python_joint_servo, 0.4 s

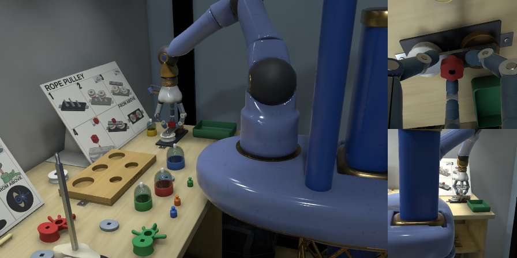R joints -108 -55 -128 97 -53 54 132, 454 -298 60, 1 -1 -100, -66 -75 0, 39, tips 0 -28 147, 24 14 146, -24 13 146. Torso joints 588. Base. Camera -30 780 494, 32 -87 -36, -94 -33 -3
arm.servo_j([-1.879, -0.967, -2.241, 1.699, -0.926, 0.943, 2.301])
arm.gripper.move(0.039)
arm.move_thumb(0.000, -0.028, 0.147)
arm.move_index(0.024, 0.014, 0.146)
arm.move_middle(-0.024, 0.013, 0.146)
torso.move(0.588)
base.move(0.000, 0.000, 0.000)

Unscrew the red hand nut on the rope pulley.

arm.servo_j([-1.949, -0.910, -2.351, 1.694, -0.819, 0.893, 2.857])
arm.gripper.move(0.026)
arm.move_thumb(0.000, -0.022, 0.147)
arm.move_index(0.020, 0.011, 0.146)
arm.move_middle(-0.019, 0.011, 0.146)
